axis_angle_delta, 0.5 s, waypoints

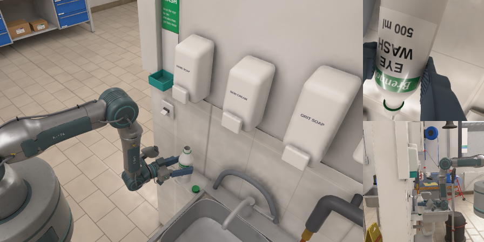R 186 655 1011, 27 96 -5, -96 27 1, 66. Camera 748 12 1950, -51 57 -64, 73 68 2

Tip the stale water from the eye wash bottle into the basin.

position: 6.1 -10.6 1.6; rotation: -0.61 0.45 -0.66 12.9; gripper: 6.2
